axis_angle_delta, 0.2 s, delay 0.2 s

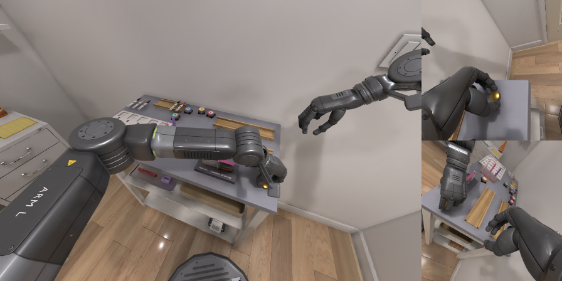R 439 -392 151, 1 3 -100, 48 88 4, 17, tips 15 30 125, 24 63 126, 6 63 125, -10 40 66, -22 39 59. L 342 -236 15, 0 0 -100, -11 99 0, 22, tips 15 -27 125, 24 -65 126, 6 -62 126, -10 -40 66, -22 -39 59. Base. Head -8 38. Camera 141 -16 447, 70 -11 -71, -14 -99 1

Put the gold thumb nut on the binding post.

right position: 0.0 0.0 0.0; gripper: 1.8; thumb: 0.0 0.0 0.0; index: 0.0 0.0 0.0; middle: 0.0 0.0 0.0; ring: 0.0 0.0 0.0; little: 0.0 0.0 0.0
left position: 0.0 0.0 0.3; gripper: 0.4; thumb: 0.0 -0.7 -0.1; index: -0.1 0.4 -0.1; middle: 0.0 0.0 -0.2; ring: 0.0 0.0 -0.3; little: 0.1 0.0 -0.2
head: 0.1 0.0
